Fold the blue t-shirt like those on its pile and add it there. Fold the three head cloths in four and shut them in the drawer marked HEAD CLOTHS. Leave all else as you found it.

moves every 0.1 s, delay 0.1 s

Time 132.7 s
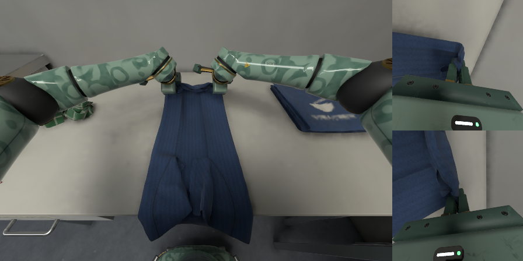C550 R519581383500572569500431572006e576533301 L472581383500572569499431572006e415540301 E500550

B516500500
B515501500
B514501500
B512500500
B511500500
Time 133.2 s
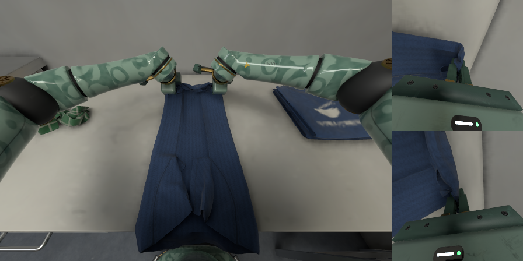C550 R519581383500572569500431572006e577533301 L472581383500572569499431572006e415540300 E500550

B510500500
B508500500
B506500500
B504500500
B502500500
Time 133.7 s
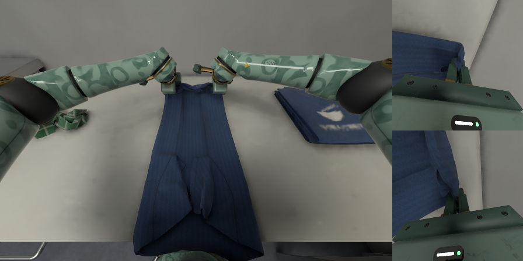C550 R519581383500572569500431572006e576533301 L471581383500572569499431572006e415540301 E500550

hold
hold
hold
R500502503 L500502503
R501505507 L501505507e506499502
R501509512 L502509512e510499503
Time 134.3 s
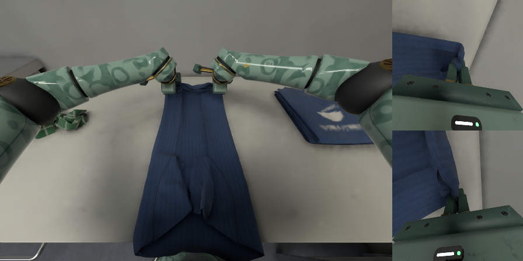C550 R520582385500572569500431572006e576534302 L472582384500572569499431572006e416540301 E500550

R502511515 L501511516e512503503
R501512516501500500500 L501513517
R502512516 L501512517501501500500
R501509513 L502509513
R501507509501501500500 L501506509
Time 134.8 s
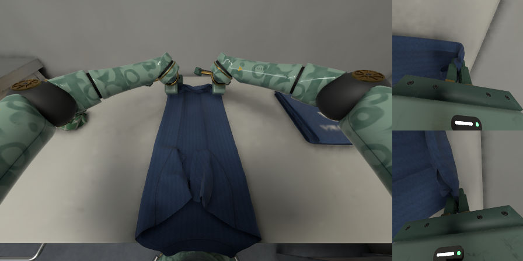C550 R521589393500572569500431572006e570539303 L472588393500572569500431572006e423543302 E500550

R500502504 L501503504
hold
hold
hold
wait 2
R501493498 L500492498499500500500
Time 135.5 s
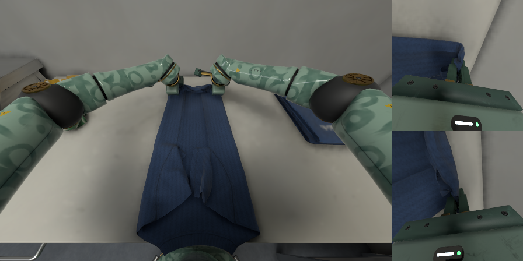C550 R521589394500572570500430572006e569540303 L473589394500572570500430572006e424544303 E500550

R501485496499500500500 L500485495
R501476492498500500500 L501476492499500500500
R500471488498499500500 L501471488498500500500
R501469485498499500500 L501469486497500500500
R501470484498500501500 L501469484
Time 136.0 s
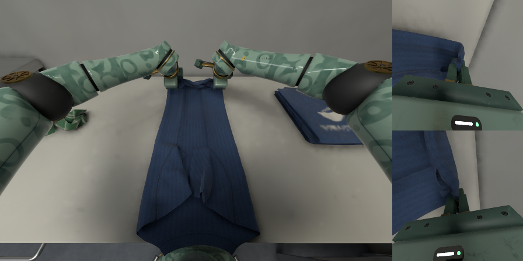C550 R521578390500574568500432574006e573532302 L473578390500574567500433574006e421537302 E500550

R500471482498500501500 L500470483498501500500
R501472481498500500500 L499471481498500500500
R500473479498500499500 L500472479498500500500
R500475478498501500500 L500475478498500500500
R499480481 L500480481
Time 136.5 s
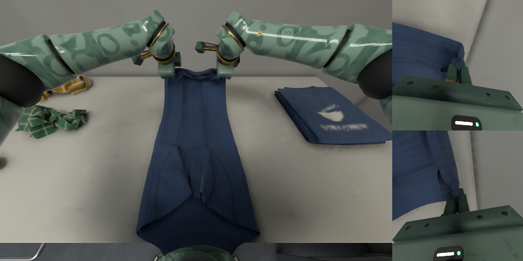C550 R521563379500576565500435576006e578522299 L473563379501576565500435576006e416527300 E500550

R500485486499500500500 L500486486
R500493492 L500493493
hold
L500499499499500500500
L500499499
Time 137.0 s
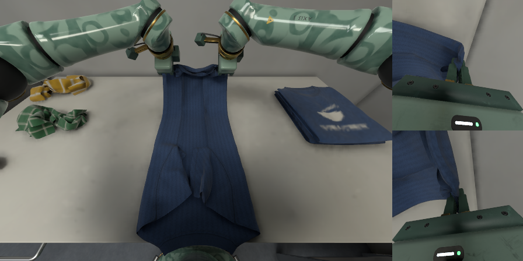C550 R521560376500576565500435576006e580519298 L473559376500577564500436577006e414524299 E500550

hold
hold
hold
B496500500
B487500500
R500497498500500500500 B477500500
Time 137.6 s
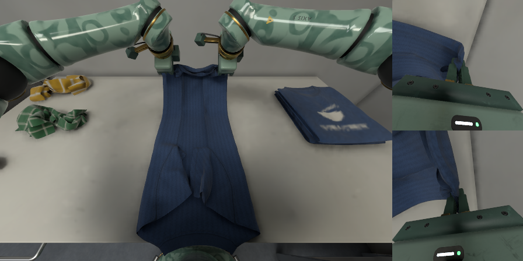C550 R521560376500577564500436577006e580519296 L473560376500577564500436577006e414524297 E500550

B467500500
B457500500
B449500500
B443500500
B437500501
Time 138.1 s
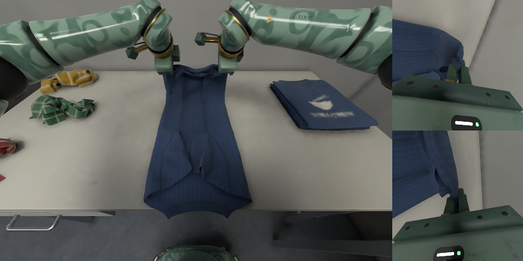C550 R521560376500577564500436577006e580519295 L473560376500577564500436577006e414524296 E500550

B433500501
R500499498 B431499500
B432499500
B433500500
B437500500
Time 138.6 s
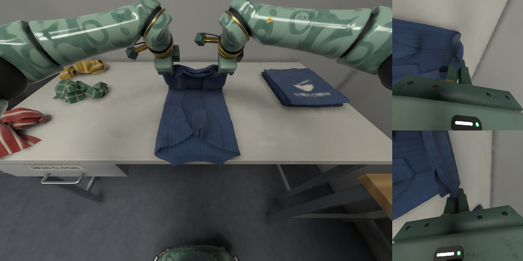C550 R521559376500577564500436577006e580519295 L473559376500577564500436577006e414524296 E500550

B442500501
B449500501
B457500500
B466500500
B476500500
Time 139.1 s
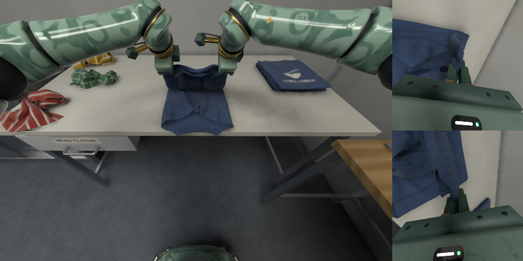C550 R521559376500576564500436576006e580519297 L473559376500577564500436577006e414524298 E500550

B487500500
hold
hold
hold
hold
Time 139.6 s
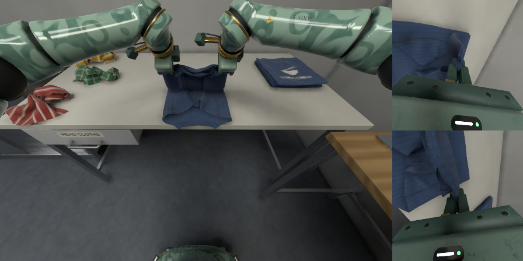C550 R521560376500577564500436577006e580519298 L473560376500577564500436577006e414524299 E500550

hold
hold
hold
hold
R500504494 L500504494
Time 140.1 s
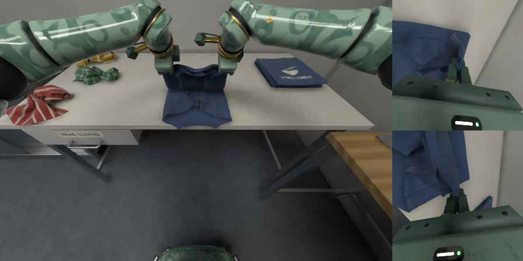C550 R521560376500577564500436577006e580519298 L473559376500577564500436577006e414524299 E500550

R501509489 L501509489
R501515484 L501515484
R501519480 L501519481
R501522479 L501522479
R501523480500501500500 L500524480
